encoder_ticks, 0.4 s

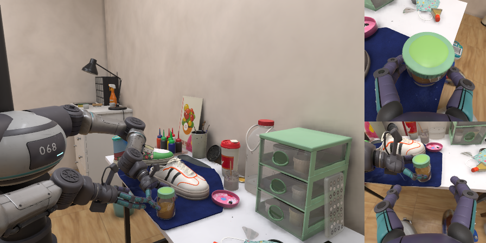R joints 81 41 80 128 17 36 -22, 334 23 101, 52 74 -42, 82 -57 -1, 72, tips 0 -42 96, 8 41 97, -8 41 97. L joints 67 56 87 126 10 51 -15, 384 116 40, 78 -31 -55, -38 -93 -1, 55, tips 0 33 96, 8 -34 97, -8 -34 97. Torso joints 166. Camera 581 -461 388, -25 95 -18, 97 25 0
2966,2514,2961,3503,2236,2459,1801,72,0,-42,96,8,41,97,-8,41,97,2807,2683,3035,3477,2166,2633,1881,55,0,33,96,8,-34,97,-8,-34,97,166

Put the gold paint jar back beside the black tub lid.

2966,2514,2962,3503,2236,2459,1801,72,0,-42,96,8,42,97,-8,41,97,2807,2683,3035,3478,2166,2634,1881,43,0,29,96,8,-24,97,-8,-25,97,166
